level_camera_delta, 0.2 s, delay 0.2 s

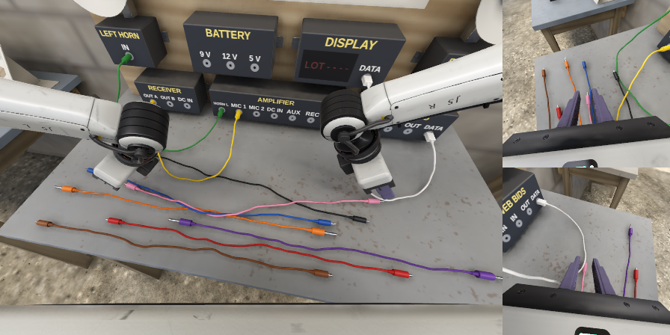R 301 403 244, 64 77 -1, -1 0 -100, 29. L -309 404 282, -60 76 23, 36 0 93, 29. Base. Head 0 54. Camera 480, 0 80 59, 100 0 0

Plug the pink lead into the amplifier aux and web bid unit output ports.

R496538499500500500495 L504539497500501499492 B500500500
